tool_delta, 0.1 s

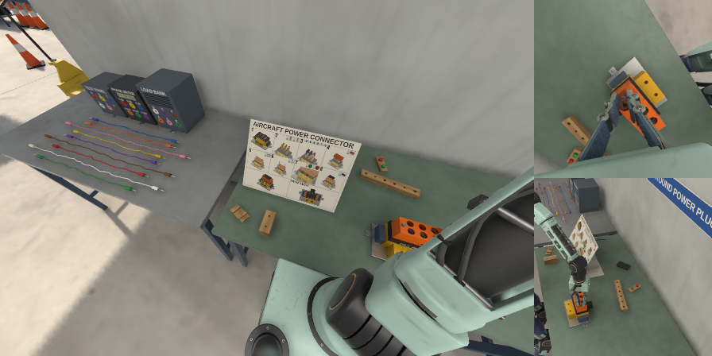R 557 542 179, 0 100 -1, -70 -1 -71, 17. Base. Camera 698, 0 81 59, 100 0 0

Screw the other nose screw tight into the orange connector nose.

R500500500500500500483 B500500500
